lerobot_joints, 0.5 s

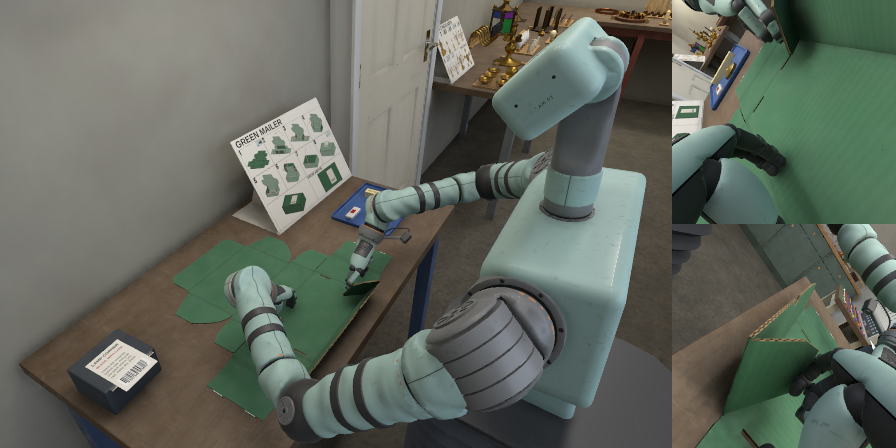R joints 40 50 -49 104 99 -61 -35, 425 -113 34, 14 8 -99, -4 100 8, 31, tips 13 10 91, 13 69 91, 5 37 62. L joints 45 21 -30 73 88 -83 -39, 528 59 14, 14 -1 -99, 0 100 -1, 70, tips 12 2 104, 15 -81 105, 3 -80 105. Torso joints 254. Base. Camera 20 599 804, 44 -68 -58, -84 -55 0
{"right_j1.pos": 39.8, "right_j2.pos": 50.1, "right_j3.pos": -49.5, "right_j4.pos": 104.1, "right_j5.pos": 98.9, "right_j6.pos": -60.8, "right_j7.pos": -35.2, "right_grip.pos": 38, "right_thumb_x.pos": 12.8, "right_thumb_y.pos": 9.8, "right_thumb_z.pos": 90.7, "right_index_x.pos": 12.7, "right_index_y.pos": 69.3, "right_index_z.pos": 91.4, "right_middle_x.pos": 5.3, "right_middle_y.pos": 36.7, "right_middle_z.pos": 62.0, "left_j1.pos": 44.6, "left_j2.pos": 20.8, "left_j3.pos": -30.1, "left_j4.pos": 73.4, "left_j5.pos": 88.3, "left_j6.pos": -83.0, "left_j7.pos": -38.8, "left_grip.pos": 87, "left_thumb_x.pos": 11.9, "left_thumb_y.pos": 2.3, "left_thumb_z.pos": 104.1, "left_index_x.pos": 15.3, "left_index_y.pos": -80.6, "left_index_z.pos": 104.9, "left_middle_x.pos": 3.3, "left_middle_y.pos": -79.9, "left_middle_z.pos": 105.2, "t1.pos": 254.0, "forward.pos": 0.0, "left.pos": 0.0, "turn_left.pos": 0.0}

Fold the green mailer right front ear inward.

{"right_j1.pos": 38.3, "right_j2.pos": 49.6, "right_j3.pos": -50.8, "right_j4.pos": 107.5, "right_j5.pos": 94.1, "right_j6.pos": -59.4, "right_j7.pos": -31.4, "right_grip.pos": 38, "right_thumb_x.pos": 12.8, "right_thumb_y.pos": 9.7, "right_thumb_z.pos": 90.5, "right_index_x.pos": 12.7, "right_index_y.pos": 70.3, "right_index_z.pos": 91.4, "right_middle_x.pos": 5.3, "right_middle_y.pos": 36.4, "right_middle_z.pos": 62.3, "left_j1.pos": 44.4, "left_j2.pos": 20.5, "left_j3.pos": -30.3, "left_j4.pos": 72.1, "left_j5.pos": 87.8, "left_j6.pos": -82.5, "left_j7.pos": -39.9, "left_grip.pos": 84, "left_thumb_x.pos": 12.9, "left_thumb_y.pos": 0.4, "left_thumb_z.pos": 104.5, "left_index_x.pos": 17.3, "left_index_y.pos": -78.7, "left_index_z.pos": 105.9, "left_middle_x.pos": 3.3, "left_middle_y.pos": -80.1, "left_middle_z.pos": 105.2, "t1.pos": 253.4, "forward.pos": -0.1, "left.pos": 0.0, "turn_left.pos": 0.0}
